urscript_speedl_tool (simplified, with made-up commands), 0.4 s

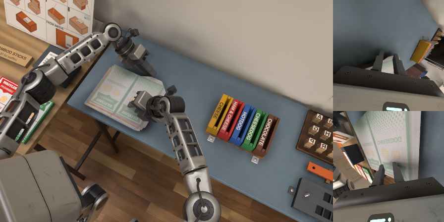R -113 858 400, -60 73 33, 65 69 -32, 23. L -63 870 545, 59 74 -30, 66 -67 -34, 26. Base. Camera 906, 0 91 41, 100 0 0

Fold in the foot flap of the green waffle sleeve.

right: speedl(in_tool([0.000, 0.000, 0.000, 0.00, 0.00, 0.00]), a=5)
right: rq_move(195)
left: speedl(in_tool([0.000, 0.026, 0.003, 0.00, -0.01, 0.02]), a=5)
left: rq_move(195)
set_base([0.000, 0.000, 0.000])
